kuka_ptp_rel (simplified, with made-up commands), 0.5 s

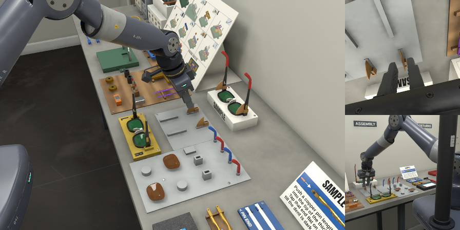R joints -35 62 60 -10 42 28, 599 349 50, 30 7 -95, -24 97 -1, 20. Torso joints 521. Base. Camera 482 -470 657, 6 78 -62, 99 -11 -3

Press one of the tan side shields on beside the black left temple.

PTP_REL {A1 0.42, A2 3.36, A3 -2.15, A4 0.64, A5 -1.31, A6 -0.62}
